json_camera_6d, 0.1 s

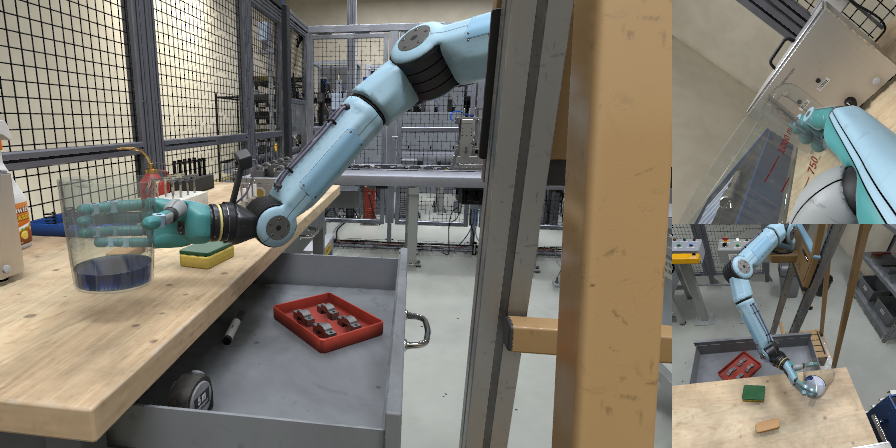R -299 -7 647, -42 12 -90, -91 -11 41, 96, tips 15 -14 122, 20 112 120, 4 111 121, -13 110 120, -29 106 101. Camera 420, 0 -98 -21
{"arm": {"position": [-0.299, -0.007, 0.647], "rotation": [0.051, -0.987, -0.153, -0.907, -0.110, 0.407], "gripper": 0.096, "thumb": [0.015, -0.014, 0.122], "index": [0.020, 0.112, 0.120], "middle": [0.004, 0.111, 0.121], "ring": [-0.013, 0.110, 0.120], "little": [-0.029, 0.106, 0.101]}}

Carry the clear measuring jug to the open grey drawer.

{"arm": {"position": [-0.285, -0.011, 0.662], "rotation": [0.062, -0.983, -0.175, -0.882, -0.136, 0.450], "gripper": 0.096, "thumb": [0.016, 0.027, 0.124], "index": [0.020, 0.087, 0.127], "middle": [0.004, 0.101, 0.123], "ring": [-0.012, 0.106, 0.121], "little": [-0.028, 0.104, 0.103]}}
